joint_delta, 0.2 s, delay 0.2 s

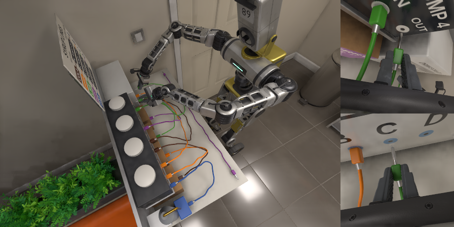R joints 98 59 -117 81 -103 46 -149, 584 -416 940, 50 -10 -86, -3 -100 9, 15. L joints 92 -3 -93 61 61 -37 96, 622 -177 1086, 63 -55 -54, -2 -71 71, 15. Torso joints 444. Base. Camera 660 432 1821, -16 -50 -85, -88 47 -12

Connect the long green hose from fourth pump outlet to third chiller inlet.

R482465513439535489463485 L490477514428547520425485 B500500500
